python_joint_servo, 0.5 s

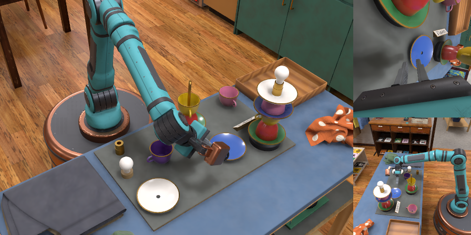R joints 3 15 94 41 80 -23, 781 111 69, -7 64 -76, -15 75 65, 22. Camera 1503 -449 1022, -63 39 -67, 50 87 3
arm.servo_j([0.045, 0.265, 1.643, 0.708, 1.404, -0.401])
arm.gripper.move(0.022)

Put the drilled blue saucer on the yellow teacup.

arm.servo_j([0.041, 0.283, 1.656, 0.790, 1.393, -0.349])
